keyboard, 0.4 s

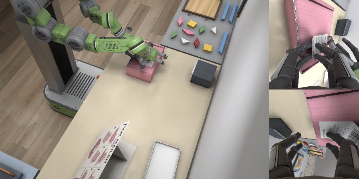R 148 1071 878, 47 81 36, -82 25 51, 70, tips 19 -44 146, 18 42 147, -18 44 147, -18 -44 147. L 44 1081 915, 62 74 -25, 69 -67 -27, 5, tips 18 10 147, 18 -12 148, -18 -11 146, -18 9 146. Base. Camera 1179, 2 85 53, 100 -2 0

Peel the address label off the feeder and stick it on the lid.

R> z7 index 0 1 -1 L> z25 thumb 0 6 0 index 0 -12 -1 middle 0 -7 0 ring 0 7 0
